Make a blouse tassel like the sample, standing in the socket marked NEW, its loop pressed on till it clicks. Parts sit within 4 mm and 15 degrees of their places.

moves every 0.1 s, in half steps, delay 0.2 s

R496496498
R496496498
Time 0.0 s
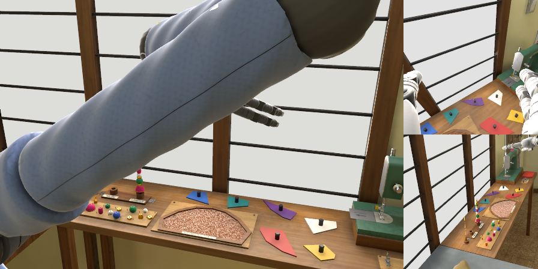C519 R529563496566536565564517425152t500408677i515590678m485590678e524495352

hold
R497498496
R500500496
R500500496
R501500494501502503500
R502500492
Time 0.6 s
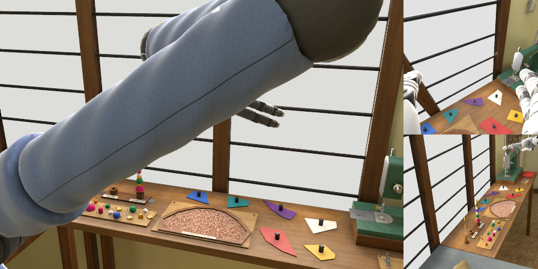C519 R530564496566536565564517425152t500408677i515590678m485590678e524497352

R504502493501502503500
R505504491
R505504491501502503500e515528481
R505504491500502504500e513526480
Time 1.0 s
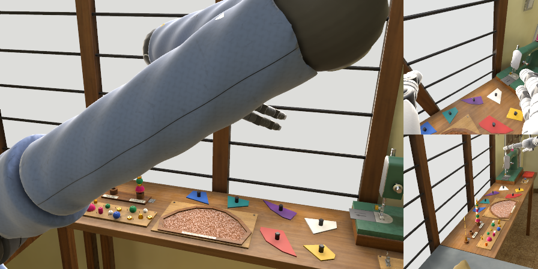C519 R531565494566538565563518425152t500408677i515590678m485590678e526499350

R506506489500502504500e516532479
R504508489500502504500e519536478
R507510488500502504500e517536477
R507510488500502504500e517538477
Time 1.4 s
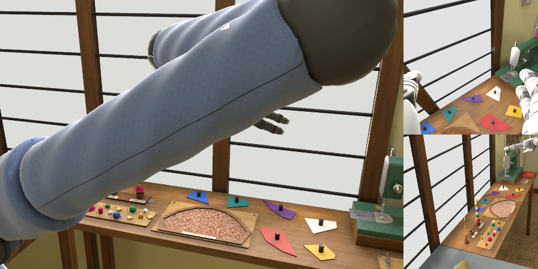C519 R533567493566540564562521424152t500408677i515590678m485590678e527502347

R506510489502502505500e520542477
R506512489501502507500e520544477
R507514488499500506500e518546476
R506516489499500506500e520548477
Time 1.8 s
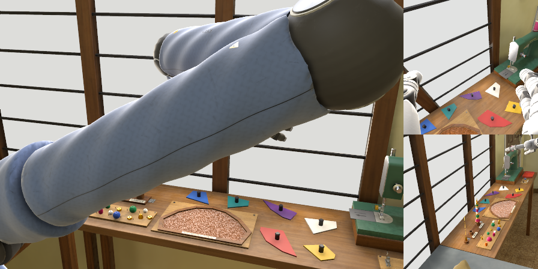C519 R535570491565542564560523423152t500408677i515590678m485590678e529506344

R505516491501502507500
R503518490501502507500
R502520492501500507500
R502520492500500509500
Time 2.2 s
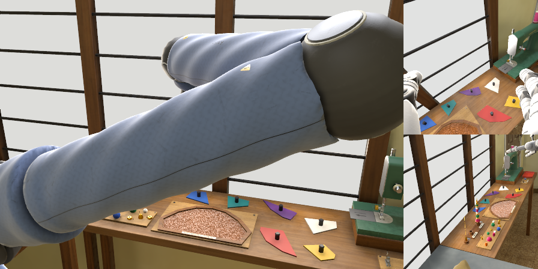C519 R537575488563546563558527423152t500408677i515590678m485590678e532514340

R500520496500500509500
R497522496500498509500
R495524497501498510500e520566484
R494526499501498510500e520566488
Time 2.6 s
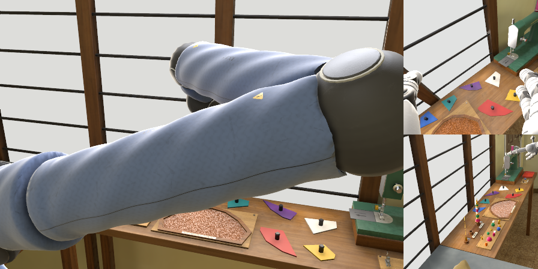C519 R538581487559550564557531424152t500408677i515590678m485590678e535523337

R492526502500498509500e520560493
R490526506500496509500e517558494
R486526508501496510500e515556497
R484526509500496512500e515556497
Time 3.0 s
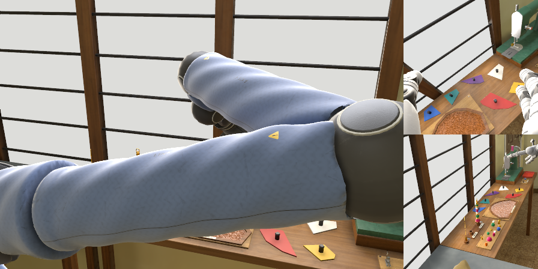C519 R537587488553554565556535425152t500408677i515590678m485590678e539535336

R480526512499494511500e515556502
R478526515500494509500e514552503
R474526518500494509500e513546505
R471524520500492512500e511544506
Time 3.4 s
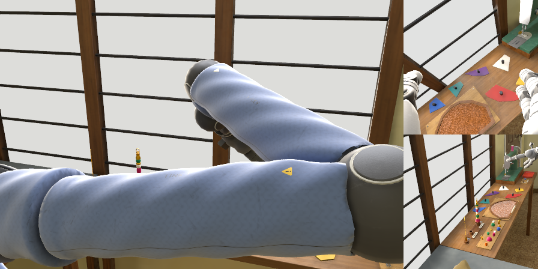C519 R533594491546558567556540427152t500408677i515590678m485590678e543547338

R467524523500490512500e509542505
R464522524500490509500e509538512
R463522525500490509500e509538516
R459520528500490509500e509534516
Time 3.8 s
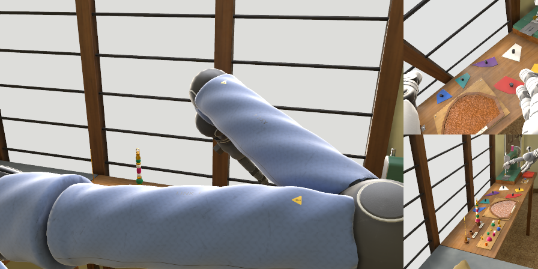C519 R527600495537561570557544431152t500408677i515590678m485590678e546559342

R456518530500488509500e507528516
R452516533500486509500e507526520
R449516534501486507500e508526523
R448512533501486507500e507522524
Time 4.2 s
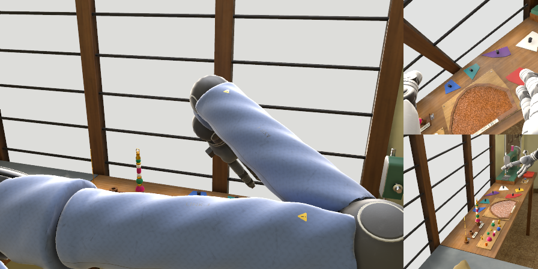C519 R518605502527563573560548436152t500408677i515590678m485590678e549568349

R445510534501486507500
R442508534499484506500
R440508535499484506500
R439504537500484504500
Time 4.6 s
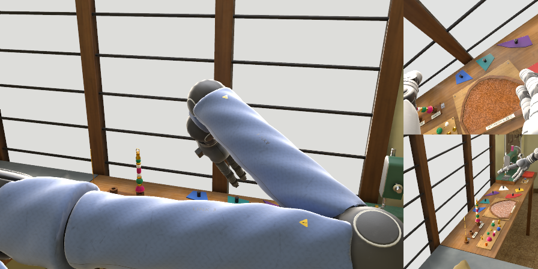C519 R506608510515564575564551443152t500408677i515590678m485590678e551576359

R435502535500482504500
R433500534500482504500e505494532
R433496531499482502500e504474530
R422492534500478500500e503476540
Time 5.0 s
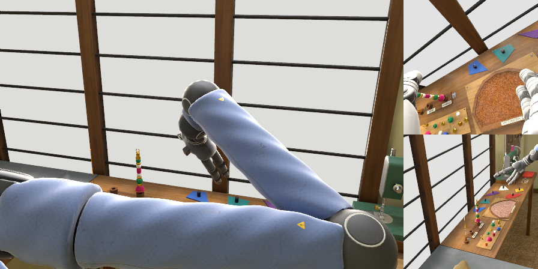C519 R494610517505565576569553450152t500408677i515590678m485590678e553583371

R409496541500476500500e503488557
R409498541498474499500e502496563
R420492534498476499500e501496553
R430490523499480497500e498490545
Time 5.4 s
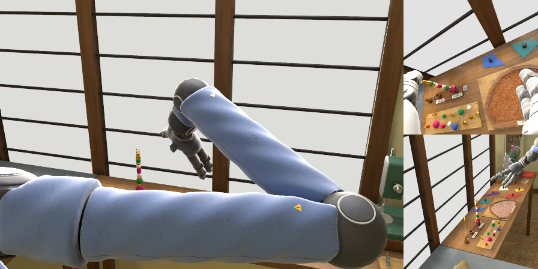C519 R479610525494566575575552461152t500408677i515590678m485590678e553581384

R433488518500480496500e497488542
R433488518498480495500e497486546
R433490518498480495500e495484547
R434488516498480495500e494480545
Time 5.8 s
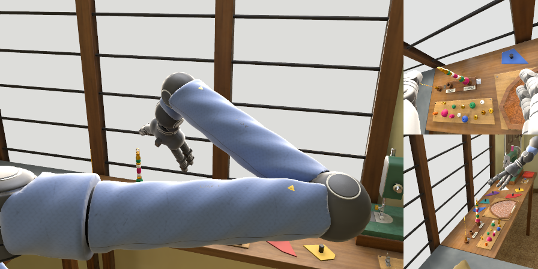C519 R466608529486566573581550471152t500408677i515590678m485590678e553579393

R436490513499480493500e493480542
R440488510499480490500
R441488508499482490500e490468543
R441488508498482492500e491462536
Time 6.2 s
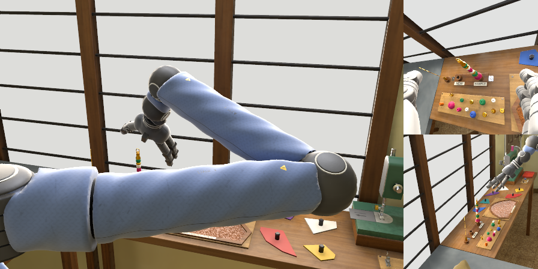C519 R452607533479568570587545483152t500408677i515590678m485590678e551574406

R444486506499482490500e489464537
R448490503499482490500e488468534
R451490503499484490500e486464533
R453490502498484487500e485460535
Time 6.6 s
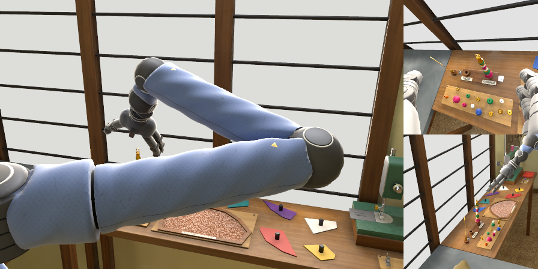C519 R439605535474571565593538496152t500408677i515590678m485590678e547564419

R454490500498484487500e483460534
R457490499498486487500e486460529
R462492499498486487500e483456527
R464492499498486487500e482456524
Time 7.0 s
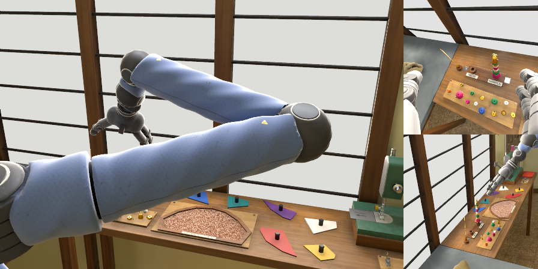C519 R430603535474574562595529506152t500408677i515590678m485590678e543554428

R467490498498486487500e481456522
R470490497499488486500e485458519
R472492496499490486500e483456518
R475494495498490487500e482458515
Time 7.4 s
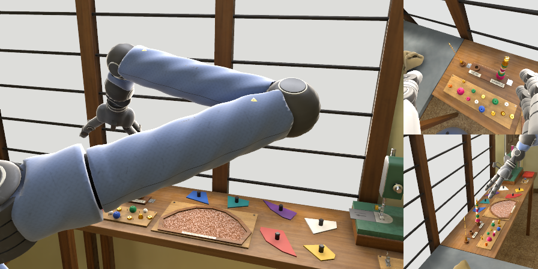C519 R423602535475578558597520515152t500408677i515590678m485590678e538543435

R480492496498490487500e482460513
R481492497499490486500e482460513
R482494495499490486500e481458510
R484494496498492487500e480458507
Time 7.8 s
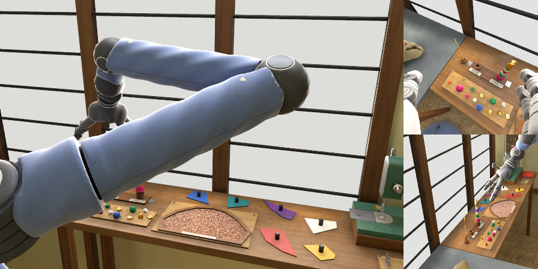C519 R420601535478580556597512522152t500408677i515590678m485590678e535536438

R487492495498494487500e481458506
R489492496500494488500e482462504
R491492495500494488500e483464502
R493494496498494487500e483464502
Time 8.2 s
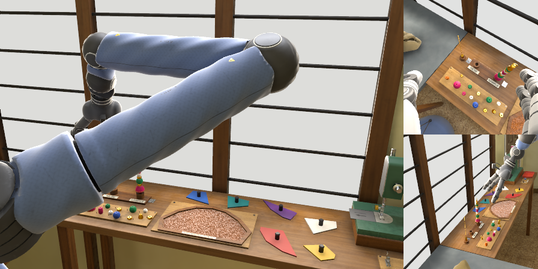C519 R417600534483583554596502528152t500408677i515590678m485590678e528523441

R493494496498494487500e485468503
R496494495499496490500e484470500
R497492496499496490500e485472498
R497492496499496490500e483472498
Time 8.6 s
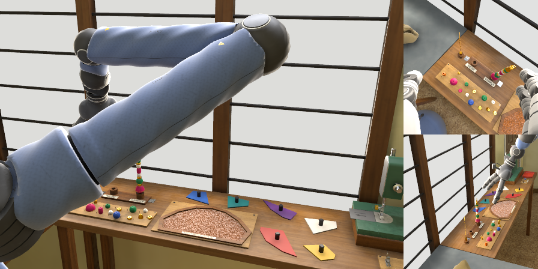C519 R417600533487584552595495532152t500408677i515590678m485590678e524516442

R497494496499496490500e483472498
R498494495499496490500
R499492497500498491500e488478498
R499494497499498493500e489478496
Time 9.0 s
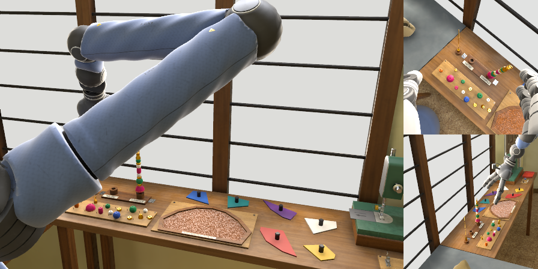C519 R417599533492586551593488535152t500408677i515590678m485590678e519508443

R499494497499498493500
R500494496499498493500e490484497
R500496496499498493500
R499494497e492486493
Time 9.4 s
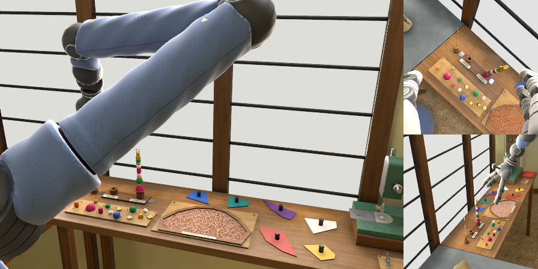C519 R418598533495586551592484536152t500408677i515590678m485590678e516504443

R501494498500500496500
R499494497500500496500
R499496497499498497500
R498496499499498497500e498496495
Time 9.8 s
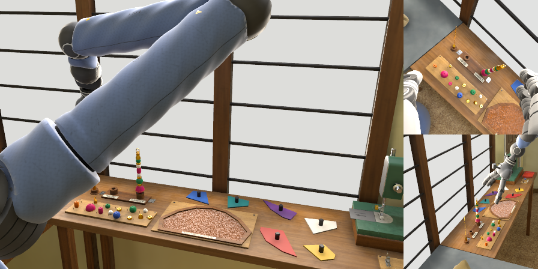C519 R418597532498586550591480537152t500408677i515590678m485590678e513499442

R499496497499500497500
hold
hold
hold
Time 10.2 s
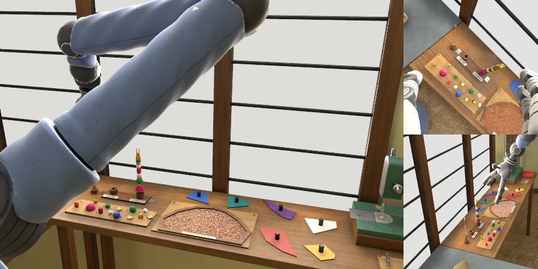C519 R419597532499587550590479538152t500408677i515590678m485590678e512497441

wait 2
R495496497
hold
R495496497
R496496498
hold
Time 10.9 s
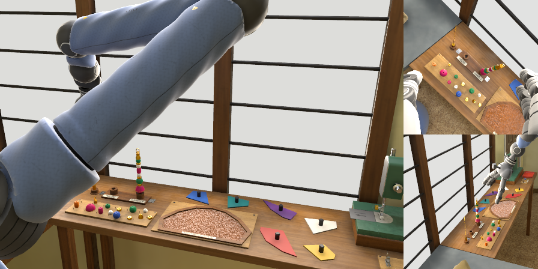C519 R418597532499587550590479538152t500408677i515590678m485590678e512497442

Rt500501500i500499500m500499500
R491498504t500509500i500491500m500491500
R483496511t500512500i500488500m500488500
R476496519t500511499i500489499m500489499
R471498523t500508499i500490499m500490499
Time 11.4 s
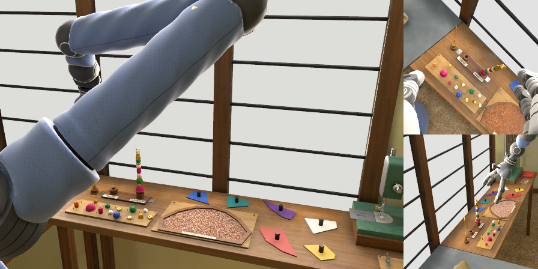C519 R417597533499587550590479538142t500417677i515581679m485581679e511497443

R465500526t500506500i500489500m500489500
R460502531t500506500i500488500m500488500
R458508534t500506500i500488500m500488500e465498542
R457516536t500507500i500488500m500488500e464500544
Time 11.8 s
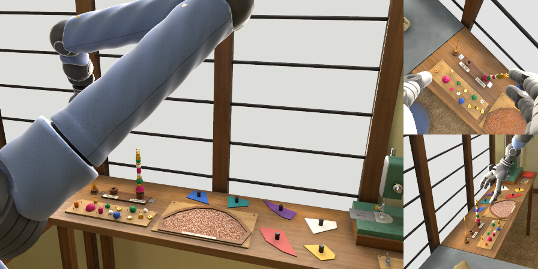C519 R410597539499587550590479538118t500426677i515567678m485567678e504496451

R458520534t500508500i500488500m500488500
R460526531t500509500i500488500m500488500
R468536526t500509500i500488500m500488500
R476546519t500509500i500488500m500488500
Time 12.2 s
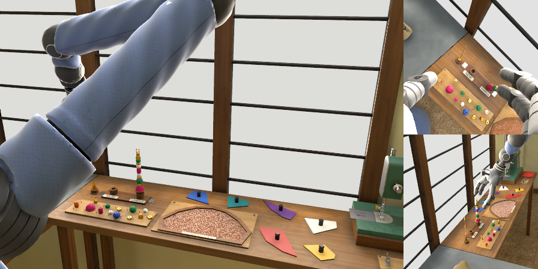C519 R402602547499587550590479538094t500436677i515552678m485552678e496496461

R482552513t500510500i500488500m500488500
R486554508t500510500i500488500m500488500e493530533
R491556504t500511500i500488500m500488500e495530529
R495556502t500512500i500488500m500488500
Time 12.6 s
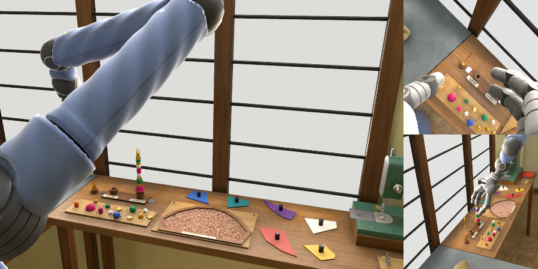C519 R398614551499587550590479538067t500448677i515538678m485538678e492501470

R496558498t500512500i500495500m500495500
R498558499t500512500i500495500m500495500
R498558499t500512500i500496500m500496500
R496558498t500505500i500499500m500499500e501536523
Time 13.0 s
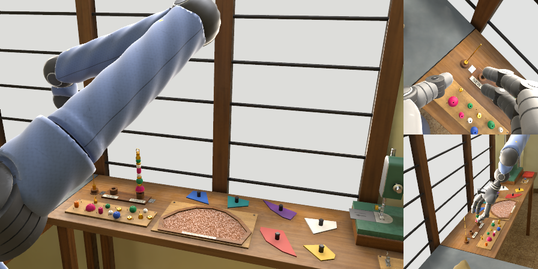C519 R398625551499587550590479538045t500461677i515528678m485528678e491506475

R497556496t500507498i500493498m500493498
R496550498t500504500i500499500m500499500
R498546499t500508498i500495499m500495499
R498538499t500517494i500488496m500488496
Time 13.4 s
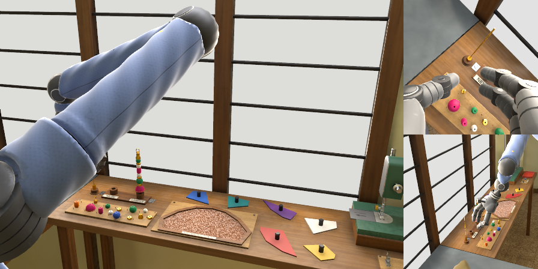C519 R398639551499587550590479538028t500472676i515523677m485523677e491515481

R499530497t500503500i500498500m500498500
R498522499t500495503i500506502m500506502
R496516498
hold
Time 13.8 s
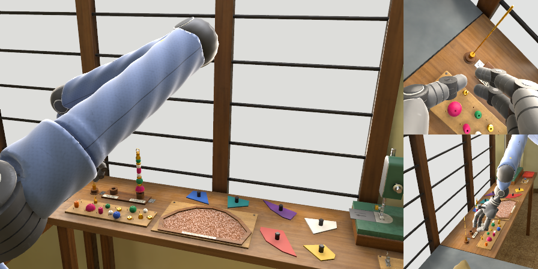C519 R398646551499587550590479538014t500481674i515518676m485518676e491520484

hold
hold
hold
R497510514
R494526531
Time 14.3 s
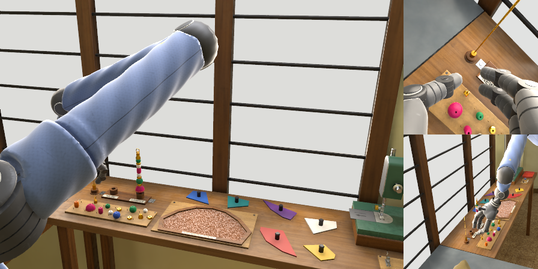C519 R398648551499587550590479538027t500475677i515524678m485524678e491522485

R494538545e486532525
R491542550
R488536551
R486530547
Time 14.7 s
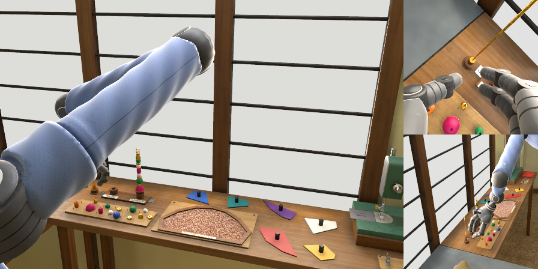C519 R397655560500587550590479538027t500475677i515525678m485524678e487527490

R487518536
R488510525
R492500514
hold
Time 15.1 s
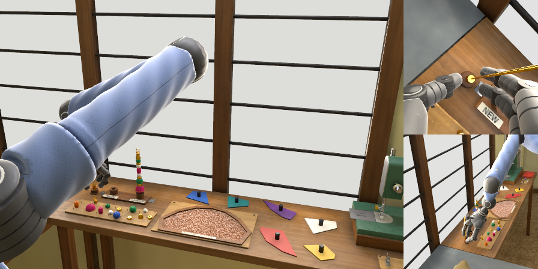C519 R395661569499587550590479538027t500475677i515525678m485524678e484532494

R496496498
hold
Rt500505500i500496500m500496500
Rt500506500i500495500m500495500
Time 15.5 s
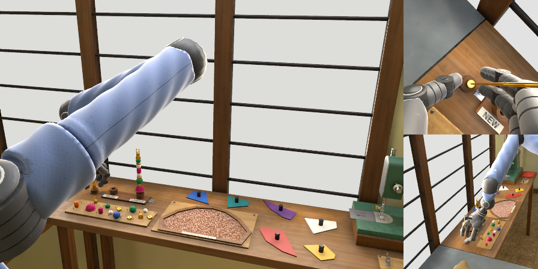C519 R394661569499587550590479538027t500475677i515524678m485524678e484533495

R496498500t500506500i500495500m500495500
Rt500506500i500495500m500495500
Rt500506500i500495500m500495500
Rt500506500i500495500m500495500
Rt500506500i500495500m500495500
